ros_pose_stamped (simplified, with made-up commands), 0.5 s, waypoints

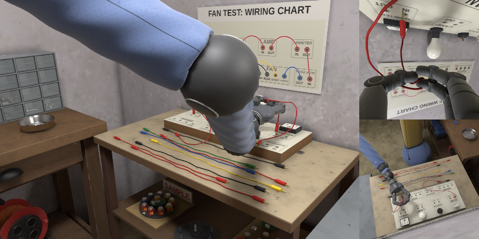R 981 -478 171, 99 17 2, -17 99 0, 0, tips 0 -14 159, 15 2 160, -15 3 160. Base. Camera -93 -909 496, 75 58 -32, 60 -80 -4
pose: {position: {x: 0.9808, y: -0.4784, z: 0.1710}, orientation: {x: -0.059, y: 0.697, z: 0.060, w: 0.712}}
gripper: {position: 0.0000}
thumb: {thumb_x: 0.0000, thumb_y: -0.0140, thumb_z: 0.1586}
index: {index_x: 0.0152, index_y: 0.0023, index_z: 0.1597}
middle: {middle_x: -0.0152, middle_y: 0.0030, middle_z: 0.1605}
base: {forward: 0.0000, left: 0.0000, turn_left: 0.000}

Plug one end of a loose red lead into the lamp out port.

pose: {position: {x: 0.9876, y: -0.4796, z: 0.1766}, orientation: {x: -0.059, y: 0.697, z: 0.060, w: 0.712}}
thumb: {thumb_x: 0.0000, thumb_y: -0.0145, thumb_z: 0.1585}
index: {index_x: 0.0152, index_y: 0.0031, index_z: 0.1598}
middle: {middle_x: -0.0152, middle_y: 0.0030, middle_z: 0.1603}
